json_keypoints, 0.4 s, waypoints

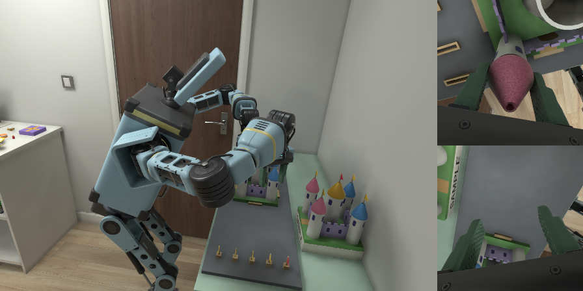R 474 -286 1111, 0 1 -100, -93 -37 -1, 64. L 433 84 1012, 0 1 -100, -64 -77 0, 48. Base. Camera 258 -1063 1570, 4 92 -40, 100 -2 5
{"right": {"points": [473.5, -287.0, 1230.9, 512.9, -270.4, 1111.1, 434.8, -301.7, 1110.6]}, "left": {"points": [433.5, 83.6, 1131.5, 411.6, 58.3, 1011.4, 455.2, 110.4, 1011.7]}, "base": [0.0, 0.0, 0.000]}

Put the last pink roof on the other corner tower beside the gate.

{"right": {"points": [473.5, -287.2, 1230.9, 512.8, -270.6, 1111.2, 434.8, -301.9, 1110.7]}, "left": {"points": [432.2, 84.7, 1121.9, 412.2, 60.1, 1001.8, 452.7, 110.0, 1002.0]}, "base": [-0.8, 0.4, 0.000]}
